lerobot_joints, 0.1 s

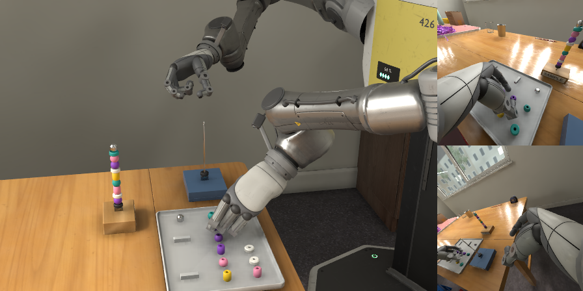R joints -33 89 0 136 -8 -13 152, 472 -322 139, 33 78 -53, 92 -39 0, 15, tips 16 29 122, 18 73 123, 7 47 80, -11 44 71. L joints 85 41 -92 112 -146 71 -33, 615 9 22, 28 -48 -83, -87 -49 0, 11, tips 16 -31 123, 18 -70 124, 7 -47 80, -11 -43 71. Torso joints 526. Base. Camera 1131 807 617, -50 -76 -42, -84 55 0
{"right_j1.pos": -32.9, "right_j2.pos": 89.5, "right_j3.pos": 0.4, "right_j4.pos": 135.7, "right_j5.pos": -8.2, "right_j6.pos": -13.3, "right_j7.pos": 151.7, "right_grip.pos": 15, "right_thumb_x.pos": 16.1, "right_thumb_y.pos": 28.6, "right_thumb_z.pos": 121.9, "right_index_x.pos": 17.9, "right_index_y.pos": 72.9, "right_index_z.pos": 123.1, "right_middle_x.pos": 6.6, "right_middle_y.pos": 47.1, "right_middle_z.pos": 80.2, "right_ring_x.pos": -10.9, "right_ring_y.pos": 43.5, "right_ring_z.pos": 71.1, "left_j1.pos": 85.4, "left_j2.pos": 41.1, "left_j3.pos": -91.7, "left_j4.pos": 111.9, "left_j5.pos": -146.4, "left_j6.pos": 71.1, "left_j7.pos": -32.8, "left_grip.pos": 11, "left_thumb_x.pos": 16.4, "left_thumb_y.pos": -31.1, "left_thumb_z.pos": 122.6, "left_index_x.pos": 17.7, "left_index_y.pos": -70.4, "left_index_z.pos": 124.3, "left_middle_x.pos": 7.0, "left_middle_y.pos": -47.0, "left_middle_z.pos": 80.1, "left_ring_x.pos": -11.0, "left_ring_y.pos": -43.5, "left_ring_z.pos": 70.9, "t1.pos": 525.8, "forward.pos": 0.0, "left.pos": 0.0, "turn_left.pos": 0.0}

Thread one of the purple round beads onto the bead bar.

{"right_j1.pos": -32.9, "right_j2.pos": 89.5, "right_j3.pos": 0.4, "right_j4.pos": 135.7, "right_j5.pos": -8.3, "right_j6.pos": -13.3, "right_j7.pos": 151.7, "right_grip.pos": 15, "right_thumb_x.pos": 15.9, "right_thumb_y.pos": 28.4, "right_thumb_z.pos": 121.9, "right_index_x.pos": 17.8, "right_index_y.pos": 73.0, "right_index_z.pos": 123.1, "right_middle_x.pos": 6.6, "right_middle_y.pos": 47.2, "right_middle_z.pos": 80.3, "right_ring_x.pos": -10.9, "right_ring_y.pos": 43.5, "right_ring_z.pos": 71.2, "left_j1.pos": 84.5, "left_j2.pos": 39.7, "left_j3.pos": -91.9, "left_j4.pos": 110.2, "left_j5.pos": -147.5, "left_j6.pos": 70.7, "left_j7.pos": -32.6, "left_grip.pos": 11, "left_thumb_x.pos": 16.2, "left_thumb_y.pos": -31.1, "left_thumb_z.pos": 122.6, "left_index_x.pos": 17.5, "left_index_y.pos": -70.1, "left_index_z.pos": 124.2, "left_middle_x.pos": 6.9, "left_middle_y.pos": -47.2, "left_middle_z.pos": 79.5, "left_ring_x.pos": -11.0, "left_ring_y.pos": -43.6, "left_ring_z.pos": 70.7, "t1.pos": 525.9, "forward.pos": 0.0, "left.pos": -0.1, "turn_left.pos": 0.0}
